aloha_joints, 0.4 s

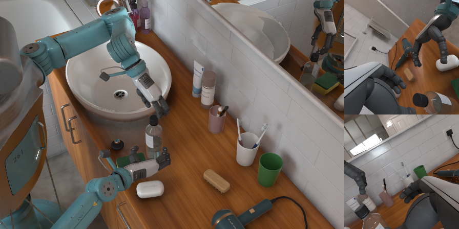R joints 85 32 -84 107 32 -20 122, 539 90 149, -15 94 -31, 99 16 0, 72, tips 15 3 124, 21 90 125, 4 90 125. L joints 112 54 -73 122 75 -85 34, 520 198 218, 10 19 -98, -87 50 1, 41, tips 15 -19 124, 22 -75 125, 4 -75 125. Torso joints 184. Camera 820 -740 1190, -18 68 -71, 96 27 2
[1.958, 0.934, -1.270, 2.121, 1.312, -1.486, 0.588, 0.43, 0.015, -0.019, 0.124, 0.022, -0.075, 0.125, 0.004, -0.075, 0.125, 1.481, 0.555, -1.463, 1.869, 0.558, -0.347, 2.124, 0.75, 0.015, 0.003, 0.124, 0.021, 0.090, 0.125, 0.004, 0.090, 0.125, 0.184]

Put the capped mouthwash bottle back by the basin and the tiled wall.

[1.942, 0.942, -1.275, 2.133, 1.297, -1.473, 0.593, 0.38, 0.016, -0.023, 0.124, 0.022, -0.070, 0.125, 0.004, -0.071, 0.125, 1.481, 0.555, -1.463, 1.868, 0.558, -0.346, 2.124, 0.75, 0.015, 0.004, 0.124, 0.021, 0.090, 0.125, 0.004, 0.090, 0.125, 0.184]
